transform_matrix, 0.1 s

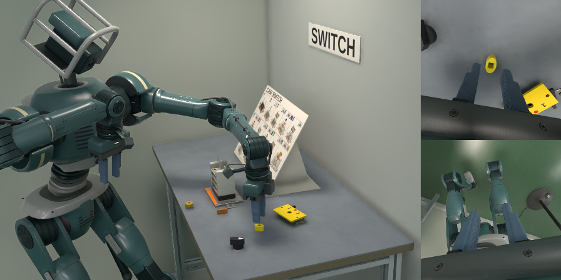R 276 -120 1023, -17 -1 -99, 0 -100 1, 33. L 575 148 848, 0 0 -100, -16 99 0, 31. Base. Camera 1269 -998 1586, -56 75 -35, 82 57 -7
right matrix: 0.985 0.001 -0.170 0.276 0.000 -1.000 -0.006 -0.120 -0.170 0.006 -0.985 1.023; gripper: 0.033
left matrix: -0.986 -0.165 0.001 0.575 -0.165 0.986 -0.005 0.148 0.000 -0.005 -1.000 0.848; gripper: 0.031
base: 0.000 0.000 0.000

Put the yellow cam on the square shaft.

left matrix: -0.986 -0.165 -0.002 0.574 -0.165 0.986 0.004 0.149 0.001 0.004 -1.000 0.840
